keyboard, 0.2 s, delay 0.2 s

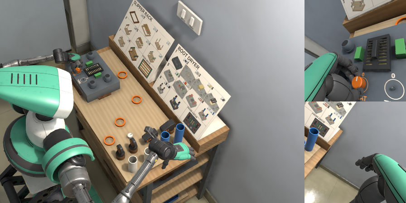R 160 1273 737, 0 100 0, 84 0 54, 96, tips 15 -12 123, 21 106 124, 4 106 125, -13 107 122, -28 104 102. L -355 1515 1455, 4 100 3, -40 4 -91, 18, tips 14 -28 124, 23 -62 125, 5 -60 125, -10 -42 56, -22 -41 51. Base. Camera 2378, 4 77 63, 100 -5 0

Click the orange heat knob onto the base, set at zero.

L> f7 x15 thumb 0 -1 0 index 0 -1 1
